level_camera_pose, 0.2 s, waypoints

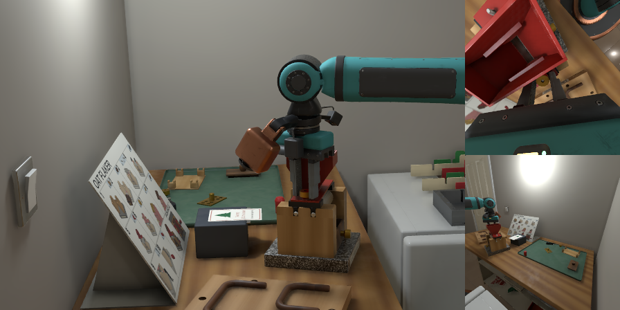R 123 454 1467, 1 100 1, 78 0 -63, 28. Base. Camera 616, -1 25 97, 100 5 0
R531614617501600501578500437028 B500500500

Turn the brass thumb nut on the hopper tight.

R531614617501600500600499497028 B500499500
